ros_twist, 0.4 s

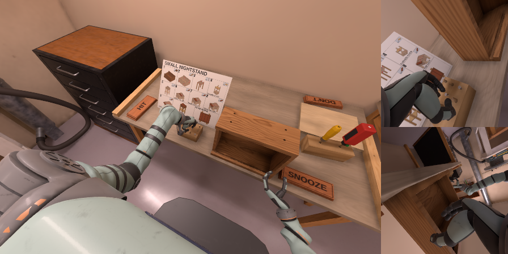R 428 -174 820, 96 2 28, -3 100 2, 42, tips 13 12 105, 17 67 106, 3 67 106. L 503 267 795, 0 0 -100, -91 41 0, 10, tips 15 -24 90, 15 -56 91, 5 -36 63. Base. Head 27 50. Camera 88 35 1441, 53 29 -80, 45 -89 -3

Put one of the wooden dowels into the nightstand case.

right_twist: {linear: {x: 0.000, y: 0.000, z: 0.000}, angular: {x: 0.00, y: 0.00, z: 0.00}}
right_gripper: {position: 0.042}
right_thumb: {thumb_x: 0.000, thumb_y: 0.000, thumb_z: 0.000}
right_index: {index_x: 0.000, index_y: 0.000, index_z: 0.000}
right_middle: {middle_x: 0.000, middle_y: 0.000, middle_z: 0.000}
left_twist: {linear: {x: 0.000, y: -0.002, z: -0.057}, angular: {x: 0.00, y: 0.00, z: 0.00}}
left_gripper: {position: 0.010}
left_thumb: {thumb_x: 0.000, thumb_y: 0.000, thumb_z: 0.000}
left_index: {index_x: 0.000, index_y: 0.000, index_z: 0.000}
left_middle: {middle_x: 0.000, middle_y: 0.000, middle_z: 0.000}
cmd_vel: {linear: {x: 0.000, y: 0.000}, angular: {z: 0.000}}
head: {pan: 0.00, tilt: 0.00}
